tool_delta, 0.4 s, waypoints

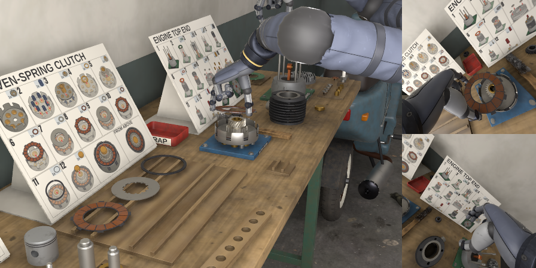R 212 239 1475, 0 100 0, -92 0 39, 54, tips 15 12 125, 24 81 126, 6 82 125, -10 40 66, -22 39 59. L 72 410 1187, 0 100 0, 91 -1 -40, 56, tips 15 2 125, 15 -94 126, 7 -45 62, -11 -43 56, -22 -42 51. Base. Camera 532, 0 37 93, 100 0 0

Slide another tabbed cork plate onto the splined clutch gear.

R500500500t500500500i500500500m500500500r500500499l500500500 L523499509500501502485t500479502i501522501m500501501r500500500l501501500 B500500500
